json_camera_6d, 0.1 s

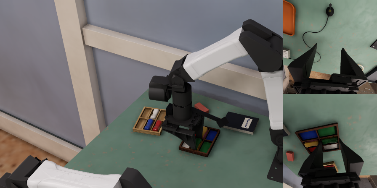R 171 144 1414, 9 80 60, -44 57 -70, 53. L -149 367 1021, 13 81 58, -43 57 -70, 75. Camera 1002, -9 -80 -60
{"right": {"position": [0.171, 0.144, 1.414], "rotation": [0.894, 0.202, -0.400, -0.440, 0.568, -0.696], "gripper": 0.053}, "left": {"position": [-0.149, 0.367, 1.021], "rotation": [0.893, 0.154, -0.423, -0.430, 0.572, -0.699], "gripper": 0.075}}

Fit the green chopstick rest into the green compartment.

{"right": {"position": [0.171, 0.147, 1.417], "rotation": [0.900, 0.193, -0.391, -0.428, 0.568, -0.703], "gripper": 0.053}, "left": {"position": [-0.149, 0.367, 1.021], "rotation": [0.893, 0.154, -0.424, -0.430, 0.572, -0.699], "gripper": 0.075}}
